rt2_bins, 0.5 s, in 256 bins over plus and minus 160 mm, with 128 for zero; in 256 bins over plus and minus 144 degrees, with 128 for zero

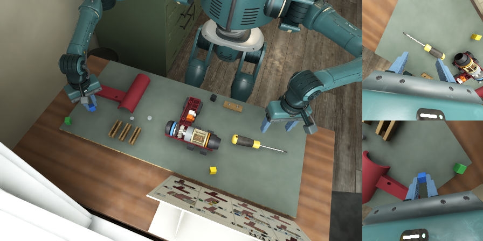R 567 -391 57, 0 0 -100, 82 -57 0, 19. L 477 260 156, 0 0 -100, 44 -90 1, 72. Base. Camera 973 99 839, -51 -16 -85, -36 93 3

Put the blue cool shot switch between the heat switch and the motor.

0 115 199 150 128 128 155 220 128 128 128 128 128 128 89 128 128 128
